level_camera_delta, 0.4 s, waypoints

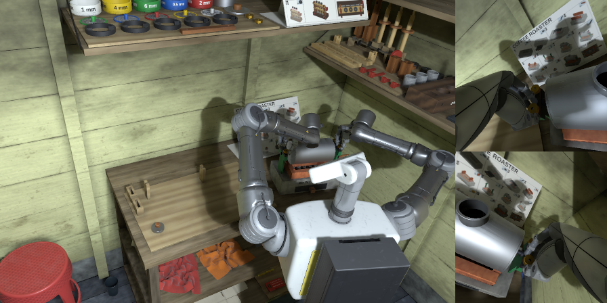R 617 972 1483, 0 100 -1, -13 1 99, 19, tips 15 31 134, 26 66 136, 6 67 135, -11 44 65. L 343 972 1417, 0 100 0, 64 0 -77, 19, tips 15 -31 134, 25 -66 135, 7 -67 135, -11 -44 65. Base. Camera 1202, 4 58 82, 100 -7 0

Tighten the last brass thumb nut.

R499499500500597500485t502515495i499492498m500492497r500502496 L500500500501598500485t501486496i499506498m500508497r500498496 B500500500
